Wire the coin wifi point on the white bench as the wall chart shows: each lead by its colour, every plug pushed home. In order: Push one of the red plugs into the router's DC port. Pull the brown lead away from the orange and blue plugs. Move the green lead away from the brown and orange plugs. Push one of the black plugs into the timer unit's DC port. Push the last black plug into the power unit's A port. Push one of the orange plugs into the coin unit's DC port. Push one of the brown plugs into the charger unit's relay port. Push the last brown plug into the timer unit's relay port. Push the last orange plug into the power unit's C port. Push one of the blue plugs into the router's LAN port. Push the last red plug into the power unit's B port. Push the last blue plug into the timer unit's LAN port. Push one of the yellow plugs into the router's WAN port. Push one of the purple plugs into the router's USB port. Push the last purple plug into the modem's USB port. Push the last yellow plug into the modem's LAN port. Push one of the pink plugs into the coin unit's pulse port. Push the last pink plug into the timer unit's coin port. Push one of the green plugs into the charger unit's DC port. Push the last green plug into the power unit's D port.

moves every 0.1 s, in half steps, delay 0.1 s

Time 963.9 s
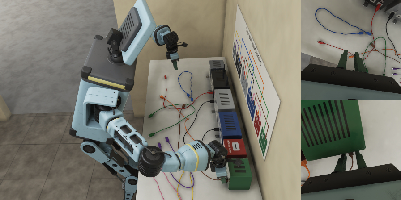C540 R561800447521598499495500400028e478729423 L518767629510599503523501403021e471724689

R445434509499500503500 L525590448502428492500
R429432514500500504500 L523588449503428493500
R416430520501502506500 L520578455503436493500e553546452
R407430523501502509500 L518564464504446495500
R400430524501500509500e447468473 L512544474504462495500
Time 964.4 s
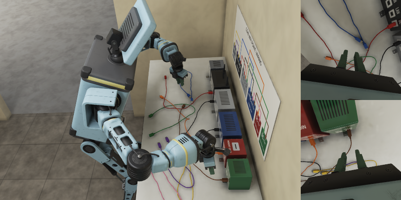C540 R543782451518598499494500400028e465722414 L524789616511599513576500435021e486737677

R400430524502500511500 L509530483502476496500
R400430524502500511500 L504516491501486497500
R402430523501500509500 L502508496
R410436521501500509500 L502502499500498500500
R422446518501500509500 L500500500
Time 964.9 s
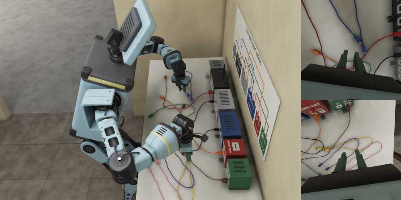C540 R516764457511599499494500400028e451716408 L526795612510598517586500449021e489741674

R445462514
R466476509500500504500
R484490505
hold
R500500500
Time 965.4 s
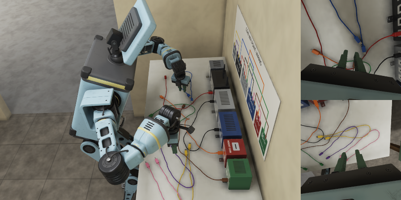C540 R506756460507600499494500400028e447714407 L526795612510598517586500449021e489741674

hold
hold
B500495500
B500488500
B500480500
B500474500
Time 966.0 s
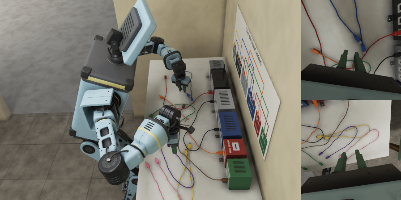C540 R505756457507600499494499400028e447714403 L526795610510598516586500449021e488741669

B500470500
B500470500
B499474500
B499480500
B500488500
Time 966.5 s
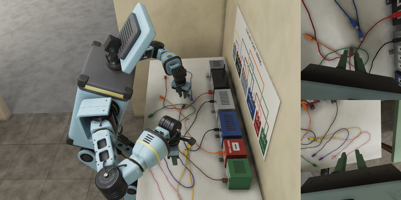C540 R505757441507600500494500400028e446714388 L525795594510598517586500449021e487741655

hold
hold
hold
hold
hold
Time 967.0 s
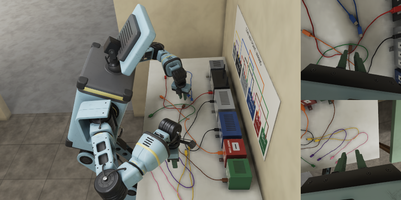C540 R505756440507600499494500400028e446714387 L525795593510598517586500449021e487741654

hold
hold
L500512500
L500526500500498500500
L500544500500496500500
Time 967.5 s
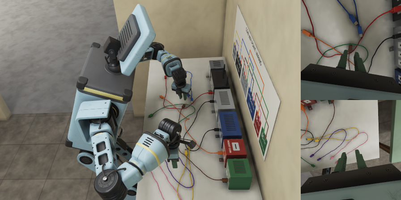C540 R504756440507600499494500400028e446714387 L525798592510598517586500449021e487742653

L500558500500496500500
L501558502
L501546502500498500500
L498532501
L500522500
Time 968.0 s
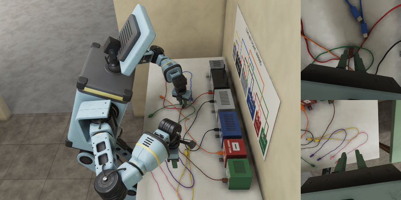C540 R504756440507600499494500400028e446714387 L525811592509598517588500452021e486748652

L500514500
hold
L500502500
L500500500500500500479
hold
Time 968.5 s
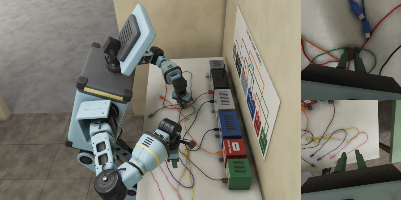C540 R504756440507600499494500400028e446714387 L525812592509598517588500452019e485748652

hold
hold
hold
hold
L493496488
L488490477
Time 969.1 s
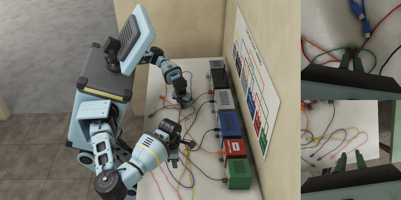C540 R504756440507600499494500400028e446714387 L524812591509598517588500452014e486749651

L486470473500506500500e514490492
L489446478500510500500e515478498
L503430489500512500500e515470502
L520422498500514500500
L544412504500514500500
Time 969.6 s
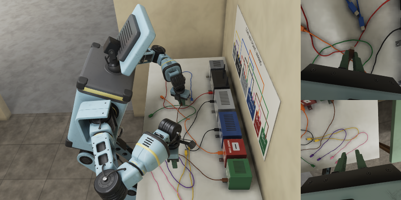C540 R504756440507600499494500400028e446714387 L525798587511598516583500444014e490743651

L562404507500514500500
L573400510501514502500
L575400509501514502500
L575400509500514500500e529440483
L576400511499514498500e529426483
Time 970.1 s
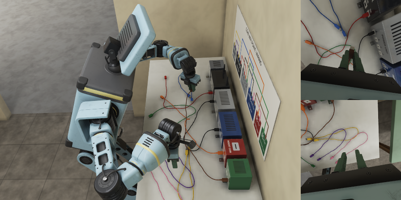C540 R505756440507600499494500400028e446714387 L543771590512598514575501433014e497730647

L579402507499516498500e530424475
L573414501502522499500e526430473
L547462486502534499500e517462478
L513524471502544499500e505504492
L481570460501540497500
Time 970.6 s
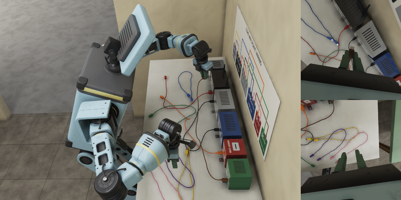C540 R504756440507600499494500400028e446714387 L557758587516598511554501416014e503718642

L461592454499532498500
L457600439500526500500
L464592424500524500500
L474578406500522500500e527536447
L484566395498522501500e534530431
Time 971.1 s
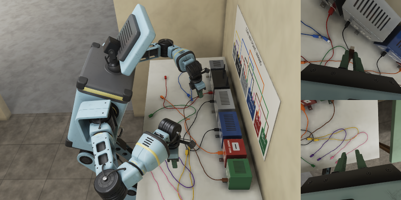C540 R504756440507600499494500400028e446714387 L548781569518598507531501405014e505730636

L495552386498520501500e533536415
L502542382500516500500e531538403
L509530378499514498500e527526393
L511528377499514498500e522518389
L512524376499514498500e516510386
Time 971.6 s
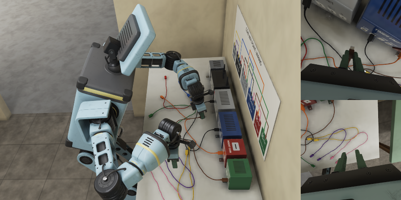C540 R505756440507600499494500400028e446714387 L549792537519598503516500401014e513737609

L513526381500514500500e508510384
L516526395499514498500e499508396
L518528417499514498500e493506414
L527532447499516498500
L536538471499518498500
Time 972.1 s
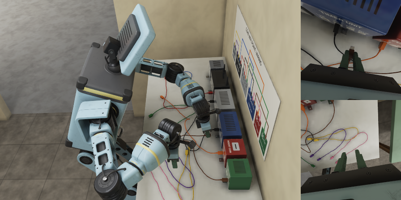C540 R504756440507600499494500400028e446714387 L554800512519598501502500400014e513739583

L538532489499514498500
L533522497500510500500
L522510501
L512502500
L505500501
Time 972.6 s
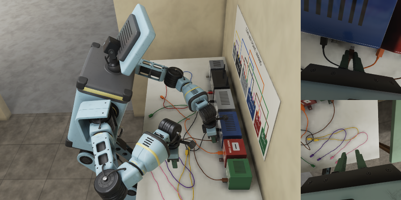C540 R504756440507600499494500400028e446714387 L561805510519598499494500400014e512741577

hold
hold
hold
L503498501494500494500
L504498500489502490500
L505498501490502492500
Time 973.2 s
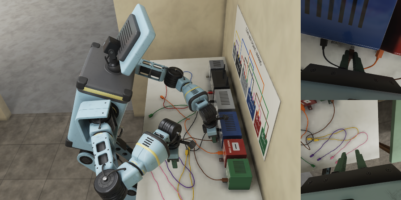C540 R504756440507600499494500400028e446714387 L561805510522597496494498400014e512742581

L507500500
L511500498500500500500
L513500499
L518498499
L518500499
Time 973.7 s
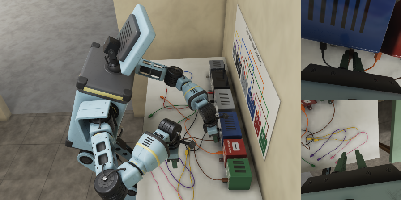C540 R504756440507600499494500400028e446714387 L564805510523597494493495400014e512742580

L521500499
L523500500
L523500500500500496500
hold
L513500502
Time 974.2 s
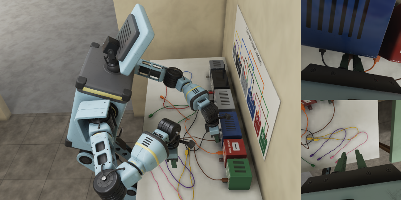C540 R504756440507600499494500400028e446714387 L565805510522597494493496400014e511741577

L499500503
L497500502
hold
hold
L498500501500500500500
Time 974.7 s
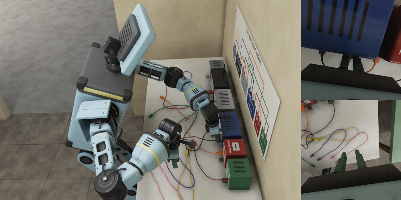C540 R505756440507600499494500400028e446714387 L566805510524597493493495400014e512742579

hold
hold
hold
L498500501500500500514
hold
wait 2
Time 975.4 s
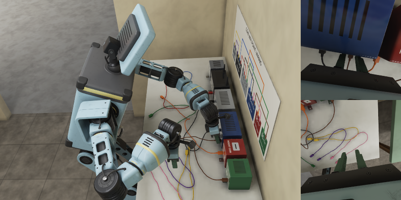C540 R504756440507600499494500400028e446714387 L566805510524597493493495400028e512742579

L498494501501500502493
L489482502
L480468505500504500500
L467454515500512500500
L458450527500528500500
L452464545503550501500
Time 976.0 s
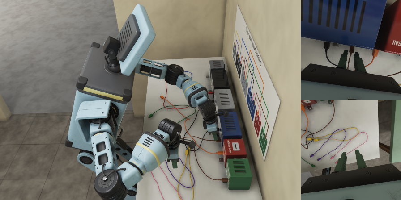C540 R504756440507600499494500400028e446714387 L560797512524597492486495401021e514739589

L451484562503566501500e502490601
L449496570501576502500e495492605
L448500573501578502500
L449502575503580501500
L449502575503580501500
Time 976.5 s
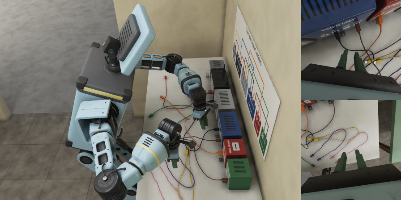C540 R505756440507600499494500400028e446714387 L547794529515597480430496429021e512737615

L449502575503580501500
L447502576503580501500
L447502576503580501500e472484570
L448502577503580501500
L448502577502580499500
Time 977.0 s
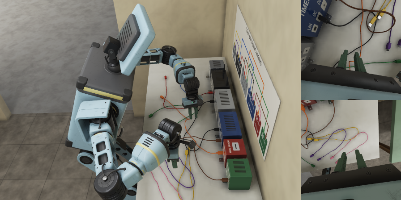C540 R504756440507600499494500400028e446714387 L533794550499597477400497495021e504734636

L448502577502580499500
L449500579503580498500
L451500578503578498500
L451502578502578499500e465482547
L451502578503580501500
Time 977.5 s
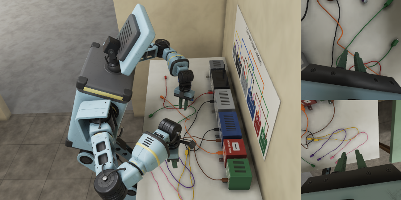C540 R504756440507600499494500400028e446714387 L519794571486598485423499563021e494731650

L452500580502580499500
L452500580502578499500
L452500580500578500500
L454500579500580500500
L455502580501580497500
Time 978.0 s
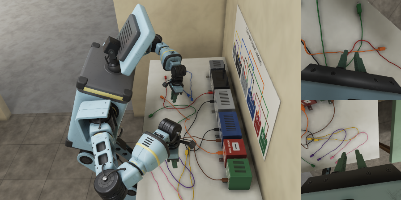C540 R504756440507600499494500400028e446714387 L506794592479598498486499599021e481728662

L455506578501580497500e440480540
L456512575500578500500
L460518570500576500500
L465524563500572500500
L472524551500560500500
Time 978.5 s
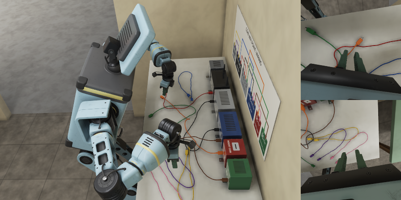C540 R504756440507600499494500400028e446714387 L495797612484598511555500584021e464724672

L482522536500542500500
L489516521500526500500
L494508510500514500500
L496504505500506500500
hold
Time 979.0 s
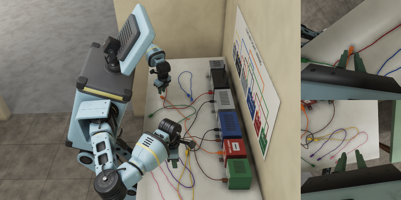C540 R504756440507600499494500400028e446714387 L491801619488598514577500564021e458724674

hold
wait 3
L503500501
hold
hold
hold
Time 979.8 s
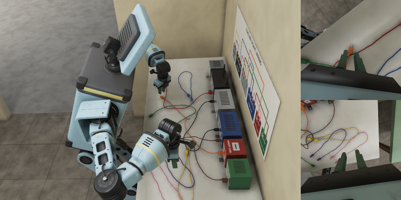C540 R505756440507600499494500400028e446714387 L491802620488598514577500564021e458724674

L502512499500504500500
L504524500500508500500
L504536502500508500500
L503540501
L501536502500502500500
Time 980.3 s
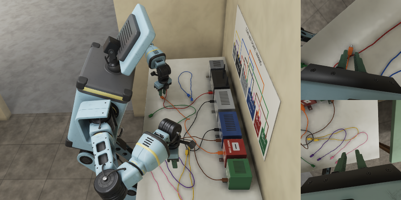C540 R504756440507600499494500400028e446714387 L492809620489598515580500560021e460726673

L500524500
L500514500
hold
L500502500
L500500500500500500479
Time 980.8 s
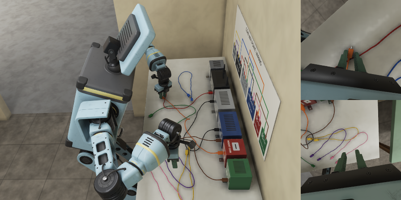C540 R504756440507600499494500400028e446714387 L492812620489598515580500560021e461728672

hold
hold
hold
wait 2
L500488500500498500500
L500472500500492500500
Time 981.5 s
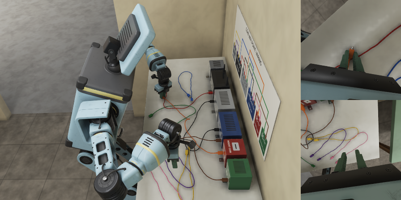C540 R504756440507600499494500400028e446714387 L492812620488598515580500560014e461727673

L504450500500480500500
L512436500500468500500
L523442500500450500500
L533456501501434502500
L542468500498426501500e512488497
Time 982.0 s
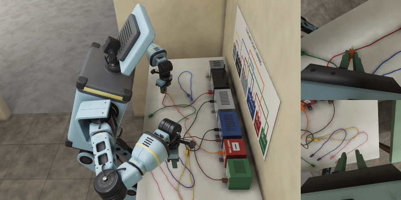C540 R504756440507600499494500400028e446714387 L496798620485598511558500581014e460724674

L546476498498424501500e516490495
L546482496500424500500e518496494
L548484490500424500500e519498493
L552486485499424498500
L553486480499424498500
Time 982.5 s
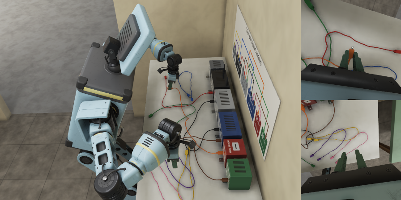C540 R504756440507600499494500400028e446714387 L510792618481598497483500599014e465722672

L555488474500424500500
L557488471500424500500
L560490464500424500500
L562490456499424498500e541500478
L564492450499424498500e544496476
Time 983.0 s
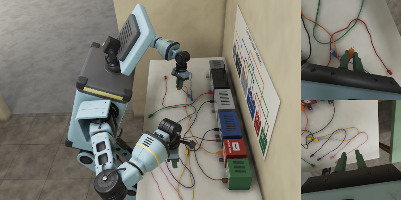C540 R504756440507600499494500400028e446714387 L524789610487598487428500569014e474723667

L566492447499424498500
L563496446498422501500
L561496445497422499500
L553502448499424498500
L548506451500424500500
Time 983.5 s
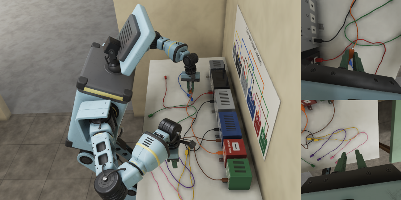C540 R505756440507600499494500400028e446714387 L542788595501598481400500497014e486725659

L541510452498424501500e536504467
L538512454497424499500
L530514457499422498500
L523520456500422500500
L519522458500424500500
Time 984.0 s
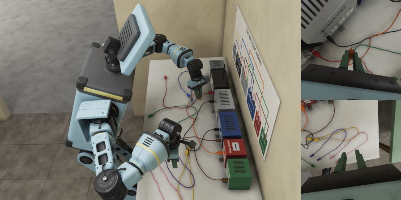C540 R504756440507600499494500400028e446714387 L550791583512598485422500438014e496728649

L520524460498424501500e531514458
L521528462498426501500e532514456
L524532467500430500500e530518452
L528538476500444500500
L534538487499460498500
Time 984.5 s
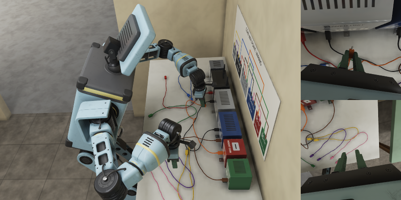C540 R504756440507600499494500400028e446714387 L557799573518598496478500403014e504733637

L534532494499476498500
L528520497499486498500
L520510498
L510504501
hold
